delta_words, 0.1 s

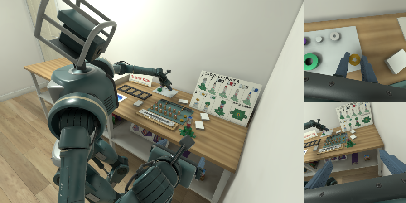R 105 381 343, 44 41 80, 86 7 -51, 110. L 178 639 1277, 50 80 32, 53 1 -85, 27. Base. Camera 1510, 2 52 85, 100 -4 0

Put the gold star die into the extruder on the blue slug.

R right 0 L right 8 up 15 near 51 cw 5 close 3 B500500500
